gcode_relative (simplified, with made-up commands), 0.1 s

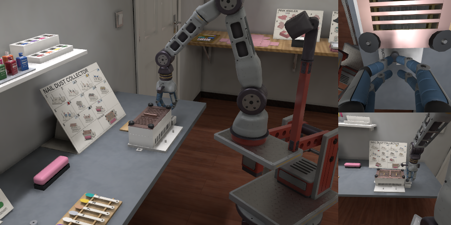R 546 -320 853, -3 2 -100, 55 -83 -3, 5, tips 18 -10 146, 18 11 147, -18 13 146, -18 -13 146. Base. Camera 1489 954 1530, -55 -73 -40, -80 60 0

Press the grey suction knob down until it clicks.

G91 G1 X0.0 Y0.0 Z0.0 A0.0 B0.0 C0.0 S0.0
M100 (thumb) 0.0 1.6 0.0
M100 (index) 0.0 -1.4 0.0
M100 (middle) 0.0 -1.1 0.0
M100 (ring) 0.0 1.1 0.0
